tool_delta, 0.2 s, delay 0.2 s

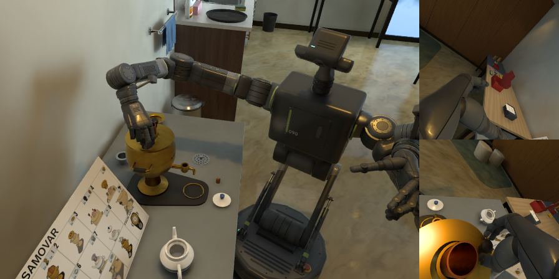R -181 638 831, 1 100 -1, 59 -1 -81, 34, tips 15 22 124, 24 71 126, 6 72 126, -10 40 66, -21 40 59. L 376 457 470, -93 24 -26, -27 1 96, 96, tips 15 12 123, 21 -106 124, 4 -106 125, -13 -107 122, -28 -104 102. Base. Camera 921, 4 60 80, 100 -6 0

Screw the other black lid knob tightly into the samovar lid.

R501500499500500499497t500502500i499497500m500496500l500499501 L501501499500500500500 B500500500
